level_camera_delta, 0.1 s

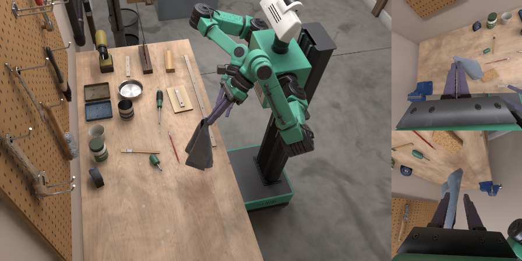R 132 1000 832, -30 58 -76, 93 0 -37, 34. L 77 857 680, -57 74 -36, -21 29 93, 2. Camera 2134, 3 80 60, 100 -3 0

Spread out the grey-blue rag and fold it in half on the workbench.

R500500500500500500500 L501500500511485507499
